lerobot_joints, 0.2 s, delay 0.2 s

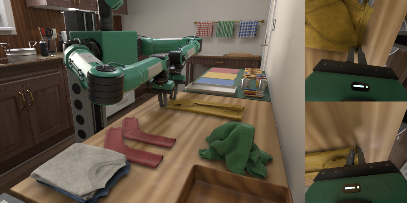R joints 81 37 -87 130 -98 80 2, 406 -62 17, 1 21 -98, -100 1 0, 11. L joints 92 38 -99 130 85 -71 3, 407 69 17, 1 -20 -98, -100 0 -1, 12. Torso joints 497. Base. Camera 775 -951 352, -41 86 -32, 90 43 -1
{"right_j1.pos": 80.9, "right_j2.pos": 37.4, "right_j3.pos": -86.8, "right_j4.pos": 129.8, "right_j5.pos": -97.9, "right_j6.pos": 80.5, "right_j7.pos": 2.4, "right_grip.pos": 10, "left_j1.pos": 92.3, "left_j2.pos": 37.7, "left_j3.pos": -98.9, "left_j4.pos": 130.1, "left_j5.pos": 85.5, "left_j6.pos": -71.4, "left_j7.pos": 2.7, "left_grip.pos": 11, "t1.pos": 497.0, "forward.pos": 0.0, "left.pos": 0.0, "turn_left.pos": 0.0}

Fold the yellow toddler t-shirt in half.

{"right_j1.pos": 80.6, "right_j2.pos": 37.2, "right_j3.pos": -87.0, "right_j4.pos": 128.5, "right_j5.pos": -97.5, "right_j6.pos": 80.4, "right_j7.pos": 1.3, "right_grip.pos": 2, "left_j1.pos": 91.7, "left_j2.pos": 37.9, "left_j3.pos": -99.1, "left_j4.pos": 129.1, "left_j5.pos": 85.6, "left_j6.pos": -70.9, "left_j7.pos": 1.5, "left_grip.pos": 7, "t1.pos": 496.1, "forward.pos": 0.0, "left.pos": 0.0, "turn_left.pos": 0.0}
